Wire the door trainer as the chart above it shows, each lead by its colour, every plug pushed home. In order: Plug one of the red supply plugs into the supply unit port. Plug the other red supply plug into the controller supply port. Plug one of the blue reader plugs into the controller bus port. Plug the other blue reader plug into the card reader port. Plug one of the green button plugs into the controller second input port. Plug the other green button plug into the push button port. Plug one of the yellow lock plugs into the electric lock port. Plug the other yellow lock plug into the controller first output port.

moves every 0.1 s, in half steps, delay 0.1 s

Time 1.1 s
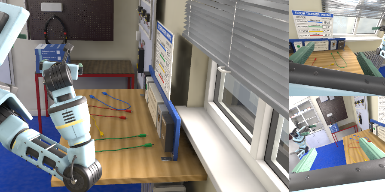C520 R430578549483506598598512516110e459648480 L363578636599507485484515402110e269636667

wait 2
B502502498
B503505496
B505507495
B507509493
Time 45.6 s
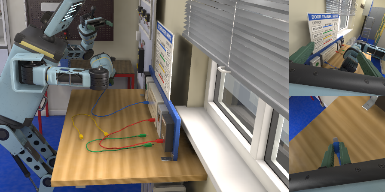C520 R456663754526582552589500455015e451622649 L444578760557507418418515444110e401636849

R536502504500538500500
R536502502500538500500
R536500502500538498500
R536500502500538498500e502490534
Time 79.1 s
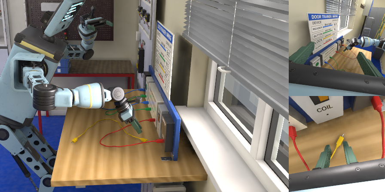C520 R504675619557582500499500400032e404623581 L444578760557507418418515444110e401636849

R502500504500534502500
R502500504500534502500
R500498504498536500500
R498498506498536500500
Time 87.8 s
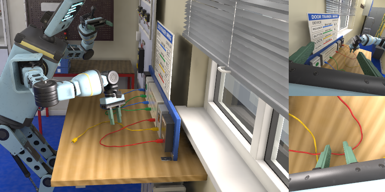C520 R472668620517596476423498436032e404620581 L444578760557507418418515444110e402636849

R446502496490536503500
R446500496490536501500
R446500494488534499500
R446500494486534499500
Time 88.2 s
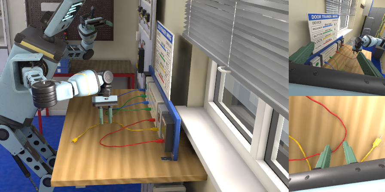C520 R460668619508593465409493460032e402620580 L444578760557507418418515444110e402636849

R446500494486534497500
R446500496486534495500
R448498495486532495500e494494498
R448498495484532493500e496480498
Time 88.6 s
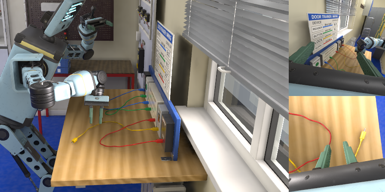C520 R448668618501589455401494485032e401620580 L444578760557507418418515444110e402636849

R444502496484530493500e494474498
R438508498486528493500e490474497 Le498498500
R444516498490520495500e488484493
R456524499
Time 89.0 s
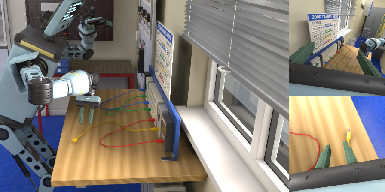C520 R435669616496584446400500507032e399615579 L444578760557507418418515444110e401636849

R474518500500502500500
hold
R500500500500500500500
R500500500
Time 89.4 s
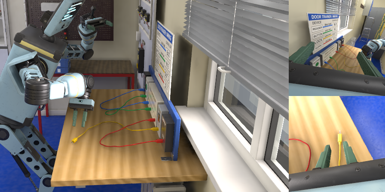C520 R431672616495584445400500509032e397617578 L444578760557507418418515444110e401636849

R500500500500500500497
R496506494500506500500
R493516484500512500492
R488532473502522500500
R482544463504528500500
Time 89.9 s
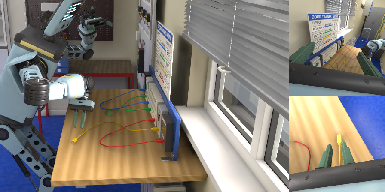C520 R430674614491584446401500516024e394618577 L444578760557507418418515444110e401636849

R484548469502522500500
R491546481500510498500
R497534492
R498518498
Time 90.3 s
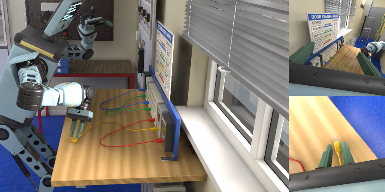C520 R427685608485585449404500529024e390621576 L444578760557507418418515444110e401636849

R500506500500500500500
hold
hold
R500500500500500500476
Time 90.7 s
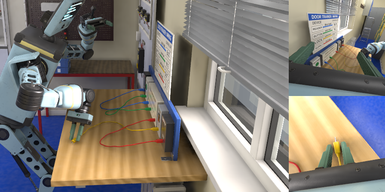C520 R427686608485585449404500529024e390621576 L444578760557507418418515444110e401636849

hold
hold
hold
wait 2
R504482502
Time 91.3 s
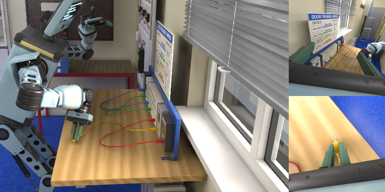C520 R427686608485585449404500529013e390621576 L444578760557507418418515444110e401636849

R508464507
R509458509
R509458509
R509460509
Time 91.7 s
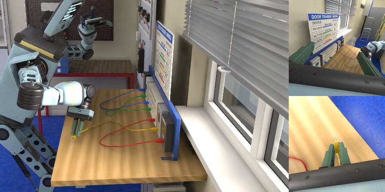C520 R428679610485585449404500529013e391620576 L444578760557507418418515444110e401636849

R511462509502498500500
R513460511502496500500
R527450522500486500500
R540446531500476500500e543448519 Le502500500
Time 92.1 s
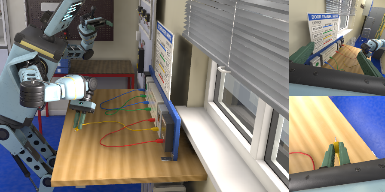C520 R431670612486585449403500526013e395615578 L444578760557507418418515444110e401636849

R546464533500468500500
R546486533500464500500
R544498531500464500500
R542502531500464498500
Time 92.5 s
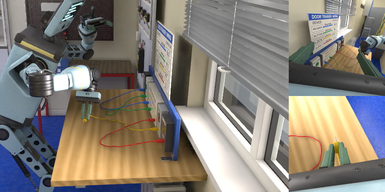C520 R441663619499585447400500502013e404608582 L444578760557507418418515444110e401636849

R542502533500462498500
R542502533500462500500
R542502533500464500500e525482518
R544500533500464500500e525482520
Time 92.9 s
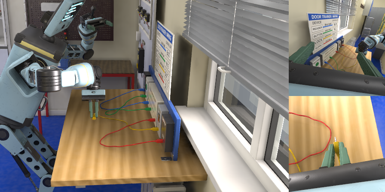C520 R450664626514584448404499474013e410604586 L444578760557507418418515444110e401636849

R544500533500464498500e519488513
R542502533500464498500e519492515
R540502533500462500500e515490513
R542500535502462500500
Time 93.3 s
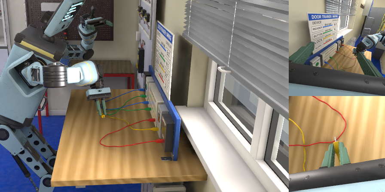C520 R459664634528584453415500448013e414602590 L444578760557507418418515444110e401636849

R542500535502464498500
R542502533500464500500
R542500535500464500500
R542500537500462498500
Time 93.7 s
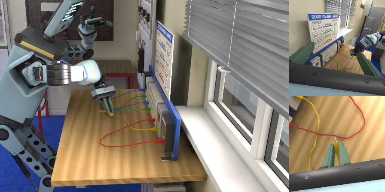C520 R468664642539584463432499426013e417601592 L444578760557507418418515444110e401636849

R540502535500462498500
R540502535500464500500
R540500535500464500500e509496509
R540500535502464500500e507494509
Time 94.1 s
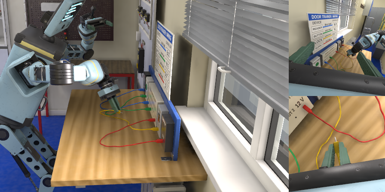C520 R477664650548584475456499410013e420601594 L444578760557507418418515444110e401636849

R540500537502464498500e508500507
R538502537500462498500e509502509
R538502535500462500500e509500509
R538500537500464500500
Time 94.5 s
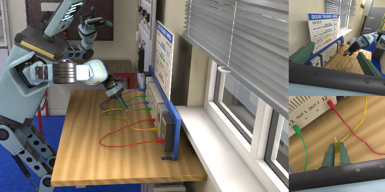C520 R485665658554584490483499402013e422601596 L444578760557507418418515444110e401636849

R538502537500464500500
R542508535502464500500
R556526530502474498500
R567542522500484498500e536514532
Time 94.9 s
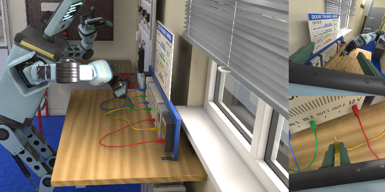C520 R494666666554584505509500400013e426602600 L444578760557507418418515444110e401636849

R561536514500492500500e532508532
R546516507
R524506502
R506500500500500498500
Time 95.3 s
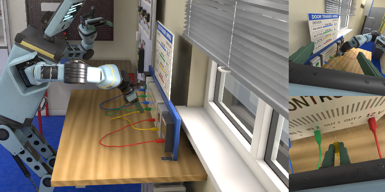C520 R506672669554584508514500401013e432604606 L445578760557507418418515444110e401636849

hold
hold
hold
hold
R502500500
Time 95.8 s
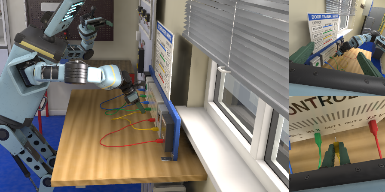C520 R506672669554584508514500401013e432604605 L444578760557507418418515444110e401636849

R506504498
R512506499
R516504501
R518500503
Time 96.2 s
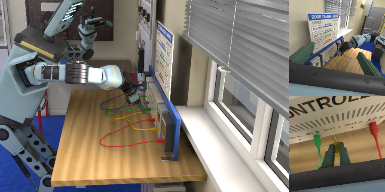C520 R509673669554584508514500401013e433604606 L444578760557507418418515444110e401636849

R520500503
R520500503
R520500501
R522498501
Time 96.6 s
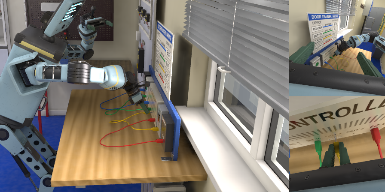C520 R512673670554584508514500401013e434605609 L444578760557507418418515444110e401636849

R522500501
R518500501
R518502501
R520502501
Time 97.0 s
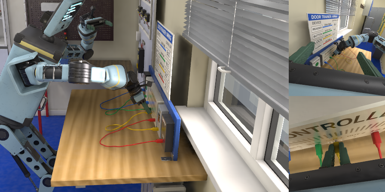C520 R514673670553584508514500401013e436605610 L444578760557507418418515444110e401636849

R518502501
R516502501
hold
hold
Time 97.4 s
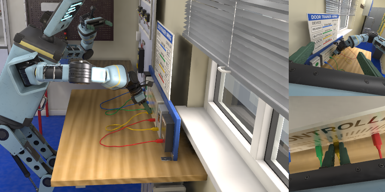C520 R515673670553584508514500401013e436605611 L444578760557507418418515444110e401636849

R512502501
R506502500500500496514
hold
hold
R500502500500500500500
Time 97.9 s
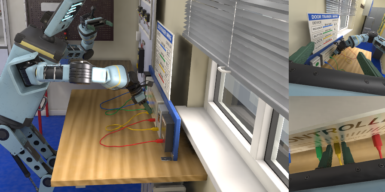C520 R516673670554584508514500401027e436606610 L444578760557507418418515444110e401636849

R500498500500500500505
R492488499
R482472499
R466454496
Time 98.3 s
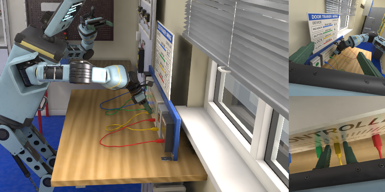C520 R514671670554584508514500401032e435604609 L445578760557507418418515444110e401636849

R450442495
R432448492e460472463
R420462491e457480459
R416474490e455488457
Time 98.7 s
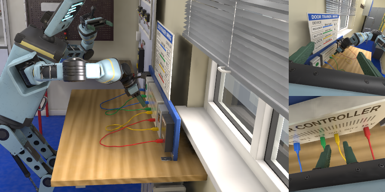C520 R502660668555583508514500401032e426599601 L444578760557507418418515444110e402636849

R420480491500500502540
R436490492500500502540
R458494495500500502540
R480498499500500502537
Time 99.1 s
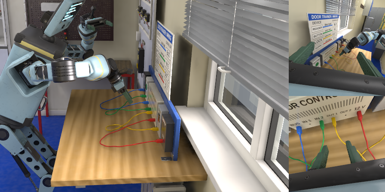C520 R487656666554584508514500401060e419599594 L444578760557507418418515444110e401636849

R494500500
hold
hold
hold
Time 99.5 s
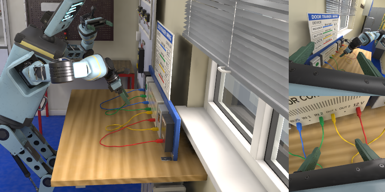C520 R485656666554584508514500401090e419599594 L444578760557507418418515444110e401636849

hold
hold
hold
hold
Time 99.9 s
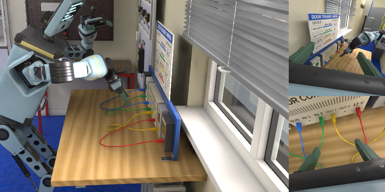C520 R485656666554584508514500401090e419599594 L444578760557507418418515444110e401636849

hold
hold
